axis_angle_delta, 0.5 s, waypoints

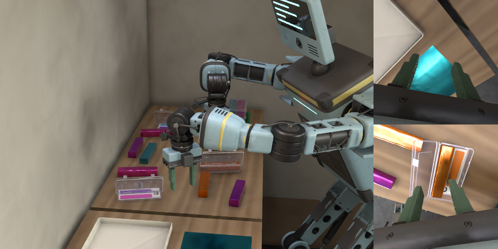R 432 -174 153, -1 0 -100, 19 -98 0, 42. L 656 165 158, -1 1 -100, -99 -17 1, 55. Base. Camera 1060 1621 950, -26 -89 -37, -96 28 0

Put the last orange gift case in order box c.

right position: 3.7 4.5 2.5; rotation: -0.01 0.00 1.00 22.2; gripper: 5.6
left position: 0.0 0.0 0.0; rotation: 0.21 -0.96 0.19 0.3
